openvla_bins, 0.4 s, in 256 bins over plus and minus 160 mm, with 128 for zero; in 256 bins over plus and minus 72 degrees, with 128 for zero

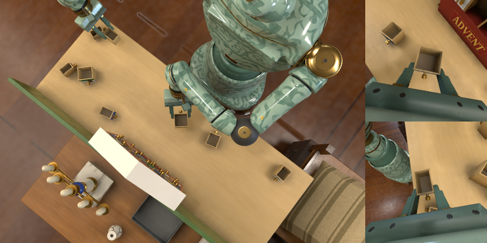R -298 -353 1286, 45 41 79, -60 79 -8, 35. L -7 -28 1253, 3 63 78, -100 7 -1, 53. Base. Camera 1335, 0 -10 -100

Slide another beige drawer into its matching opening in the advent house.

128 128 124 128 128 128 0 128 128 124 128 128 128 99 128 128 128
